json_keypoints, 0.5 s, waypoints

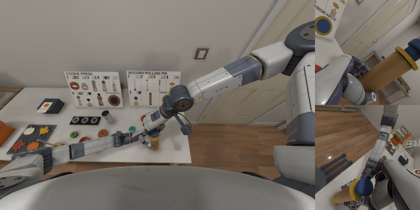R 304 16 297, -1 0 -100, -26 96 0, 23, tips 14 20 124, 15 72 125, 7 45 63, -11 43 56, -22 42 51. L 308 11 158, -50 -86 -4, -86 51 -2, 40, tips 15 -15 124, 21 -70 126, 4 -71 125, -12 -71 121, -27 -68 109. Base. Head 0 54. Camera 121 -2 769, 58 0 -81, 0 -100 0
{"right": {"points": [304.8, 15.8, 417.1, 309.8, -5.4, 297.1, 298.4, 36.4, 297.1], "thumb": [13.8, 20.1, 124.0], "index": [15.2, 71.9, 124.7], "middle": [6.5, 44.8, 62.5], "ring": [-10.5, 43.0, 56.0], "little": [-22.2, 42.2, 50.9]}, "left": {"points": [368.5, 114.5, 162.8, 282.1, 26.1, 157.6, 333.7, -4.1, 159.0], "thumb": [15.3, -15.4, 124.3], "index": [21.0, -69.9, 125.7], "middle": [4.0, -70.6, 124.5], "ring": [-11.7, -71.4, 121.0], "little": [-27.0, -68.5, 109.0]}, "base": [0.0, 0.0, 0.000], "head": [-0.001, 0.949]}

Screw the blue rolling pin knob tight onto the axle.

{"right": {"points": [305.3, 14.9, 411.0, 305.4, 0.2, 291.1, 302.9, 28.6, 291.0], "thumb": [18.0, 51.6, 115.0], "index": [19.0, 42.8, 114.9], "middle": [6.5, 44.8, 62.4], "ring": [-10.8, 43.3, 56.0], "little": [-21.8, 42.2, 50.8]}, "left": {"points": [369.7, 116.4, 158.0, 290.3, 23.9, 152.5, 328.8, 1.5, 153.2], "thumb": [13.2, -48.6, 115.5], "index": [20.5, -55.6, 121.9], "middle": [4.0, -64.3, 122.3], "ring": [-11.6, -68.5, 120.7], "little": [-27.8, -66.8, 108.8]}, "base": [0.0, -0.1, 0.000]}
